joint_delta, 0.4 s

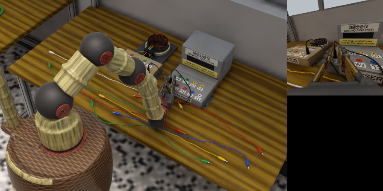R joints 19 55 76 34 143 77 9, 740 -65 75, 95 30 -3, 30 -95 -1, 23. Torso joints 395. Base. Camera -552 -735 1511, 57 37 -73, 55 -84 1

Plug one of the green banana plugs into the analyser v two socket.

R553412537567394495503500 B500500500
